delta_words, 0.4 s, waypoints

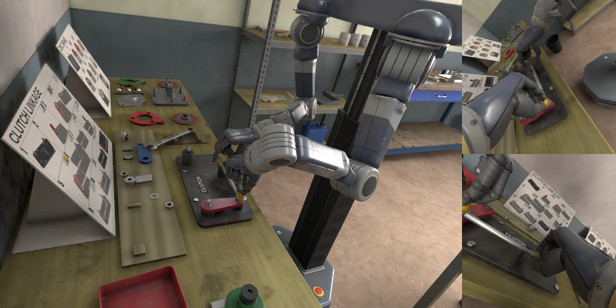R 39 482 753, -48 86 -18, -81 -51 -30, 13, tips 15 27 124, 15 67 126, 7 43 74, -10 41 66, -21 39 60. L 102 456 588, -1 100 2, 35 2 -94, 0, tips 15 -41 123, 24 -54 126, 5 -52 122, -10 -42 58, -22 -41 53. Base. Camera 527, 8 51 85, 99 -15 0

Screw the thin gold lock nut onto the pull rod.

R right 1 up 12 near 1 tipaway 2 tipright 7 open 1t500501499i500499500m500500500r500500500l500500500 L left 1 up 6 near 1 tipaway 0 open 1t501497499i499504498m500497502r500500500l500500500 B500500500
